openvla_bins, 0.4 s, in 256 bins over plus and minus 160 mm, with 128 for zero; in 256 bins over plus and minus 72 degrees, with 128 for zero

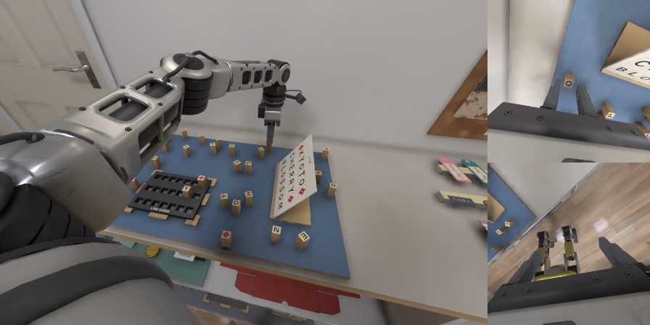R 286 120 117, 0 76 65, 80 39 -46, 110. L 90 -88 658, 0 76 65, -11 64 -76, 30. Base. Head 37 40. Camera 431, 0 -76 -65

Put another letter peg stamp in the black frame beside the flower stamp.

128 128 128 128 128 128 255 127 135 135 128 128 128 69 128 128 128 128 128
